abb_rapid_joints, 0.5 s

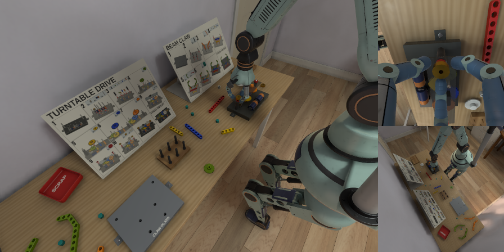R joints 5 15 127 2 28 27, 350 -33 819, 0 0 -100, 84 -55 0, 33, tips 0 -25 146, 21 12 147, -21 12 146. Torso joints 193. Base. Camera 95 562 1355, 46 -46 -76, -76 -65 -6
MoveAbsJ [5.0,15.0,126.8,2.0,27.7,26.6], vmax, fine, tool0;
g_MoveTo 32.6;
Set_thumb [0.0,-24.6,146.4];
Set_index [20.9,12.5,146.9];
Set_middle [-20.8,11.9,146.4];
Set_torso [192.8];
Set_base [0.0,0.0,0.0];

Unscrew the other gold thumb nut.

MoveAbsJ [5.0,15.1,126.7,2.3,27.8,89.0], vmax, fine, tool0;
g_MoveTo 32.3;
Set_thumb [0.0,-24.6,146.2];
Set_index [21.0,12.6,146.8];
Set_middle [-20.3,12.0,146.5];
Set_base [-0.1,0.0,0.0];
